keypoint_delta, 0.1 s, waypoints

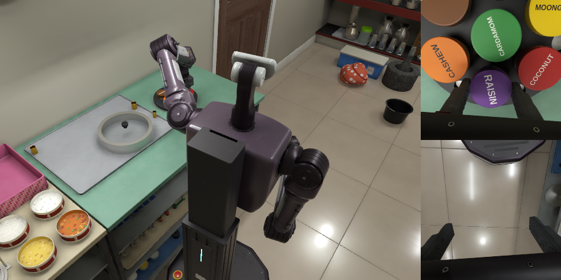R 351 1119 998, 0 100 0, -86 0 51, 110. L -114 1003 1439, -1 100 1, 79 0 61, 58. Base. Camera 1851, 2 67 74, 100 -3 0

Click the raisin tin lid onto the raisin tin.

R499500502500499500500500500 L499510500494500493510500506 B500500499
